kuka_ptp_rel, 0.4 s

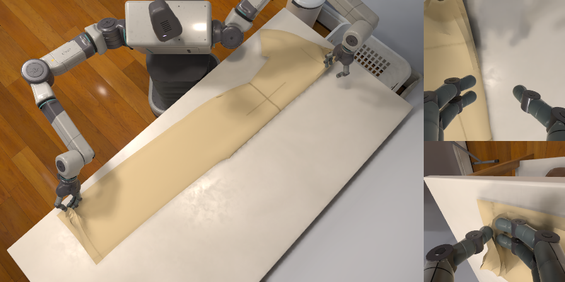R joints 130 52 -113 91 57 -61 -82, 880 -408 38, 62 -25 -74, -48 63 -62, 3, tips 0 -10 143, 12 9 144, -12 10 145. L joints 63 147 -64 95 -47 79 -14, 296 706 141, 1 0 -100, 85 53 1, 47, tips 0 33 146, 12 -31 146, -12 -31 147. Torso joints 42. Camera 1018 182 1351, -31 0 -95, 0 100 0

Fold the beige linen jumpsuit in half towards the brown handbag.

R: PTP_REL {A1 -0.22, A2 -0.10, A3 -0.05, A4 -0.15, A5 -0.06, A6 0.13, A7 0.05}
R: GRIP(0.5)
L: PTP_REL {A1 -0.07, A2 -0.20, A3 -0.08, A4 -0.04, A5 -0.13, A6 -0.12, A7 0.06}
L: GRIP(47.4)
SET_torso({t1 0.9})
